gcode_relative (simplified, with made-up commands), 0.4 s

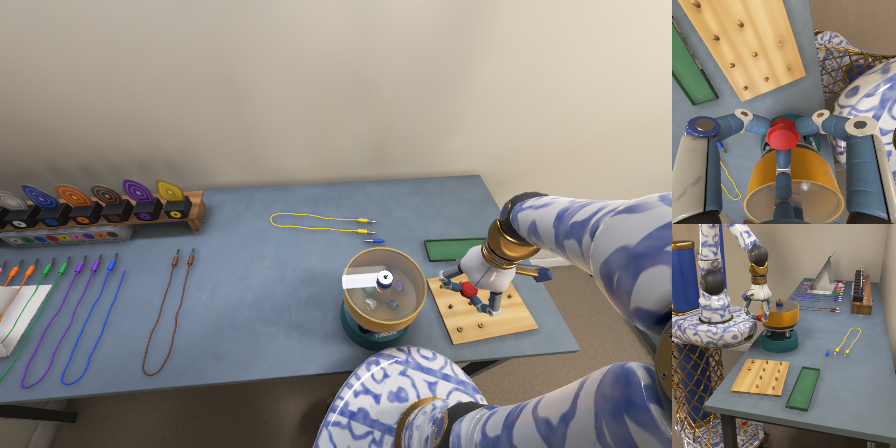R 342 -6 191, 1 0 -100, -91 40 -1, 30, tips 0 -24 132, 19 10 132, -20 11 131. Base. Head 19 52. Camera 11 175 754, 58 20 -79, 32 -95 0

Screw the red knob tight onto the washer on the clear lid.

G91 G1 X-17.4 Y77.8 Z56.5 A-0.1 B0.2 C11.0 S14.9
